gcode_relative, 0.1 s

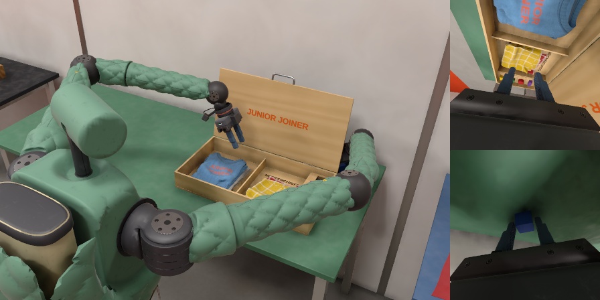R 1064 -380 28, 29 37 -88, -78 63 0, 41. L 744 -58 211, 1 -45 -89, 100 4 0, 40. Base. Camera -533 -788 1172, 70 44 -56, 52 -85 0

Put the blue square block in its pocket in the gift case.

T1 G91 G1 X0.0 Y0.0 Z0.0 A0.0 B0.0 C0.0 S34.1
